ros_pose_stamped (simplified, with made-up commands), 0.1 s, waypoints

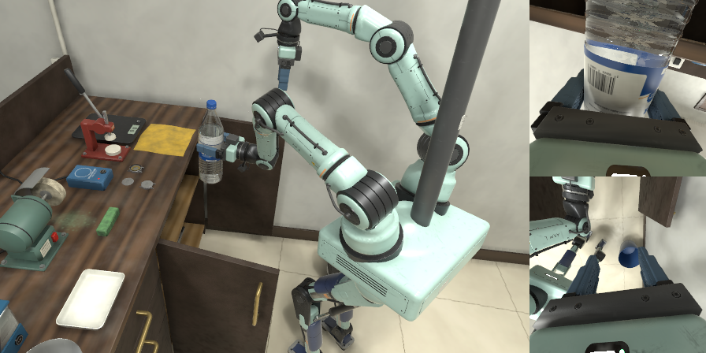R 441 -21 1046, 0 0 -100, 75 -67 0, 62. L 562 193 828, 88 48 0, -48 88 0, 87. Camera -327 770 1548, 55 -54 -63, -65 -76 8
right_pose: {position: {x: 0.4407, y: -0.0214, z: 1.0464}, orientation: {x: -0.912, y: -0.409, z: -0.001, w: 0.001}}
right_gripper: {position: 0.0624}
left_pose: {position: {x: 0.5617, y: 0.1928, z: 0.8280}, orientation: {x: -0.175, y: 0.686, z: 0.175, w: 0.684}}
left_gripper: {position: 0.0867}

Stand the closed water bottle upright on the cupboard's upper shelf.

right_pose: {position: {x: 0.4393, y: -0.0212, z: 1.0434}, orientation: {x: -0.913, y: -0.409, z: 0.000, w: 0.002}}
left_pose: {position: {x: 0.5602, y: 0.1932, z: 0.8269}, orientation: {x: -0.175, y: 0.686, z: 0.173, w: 0.685}}
left_gripper: {position: 0.0823}
